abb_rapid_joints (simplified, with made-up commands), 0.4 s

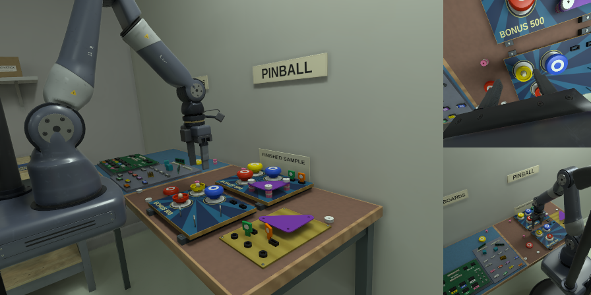R joints 3 30 108 0 41 -2, 417 -21 98, 0 0 -100, -1 -100 0, 66. Torso joints 495. Base. Camera 12 -725 312, 56 80 -21, 80 -59 -9
MoveAbsJ [3.3,30.3,108.5,-0.3,41.1,-2.5], v10, fine, tool0;
g_MoveTo 66.4;
Set_torso [494.8];
Set_base [0.0,0.0,0.0];

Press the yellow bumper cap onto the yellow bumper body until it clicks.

MoveAbsJ [-9.1,35.7,98.3,-0.1,46.0,9.7], v300, fine, tool0;
